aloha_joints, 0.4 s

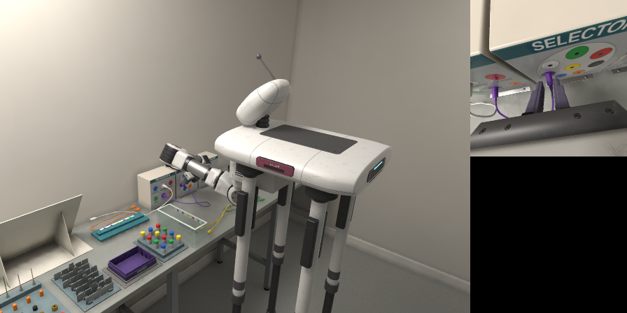R joints -18 107 113 105 122 64 80, 813 -238 105, 64 0 -77, -1 -100 0, 18. Torso joints 672. Base. Camera -475 1049 966, 55 -76 -35, -80 -60 6
[-0.321, 1.873, 1.969, 1.831, 2.132, 1.123, 1.401, 0.16, 0.672, 0.000, 0.000, 0.000]

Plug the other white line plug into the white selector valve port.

[-0.463, 1.908, 1.757, 1.860, 1.940, 1.270, 1.547, 0.16, 0.673, 0.000, 0.000, 0.000]
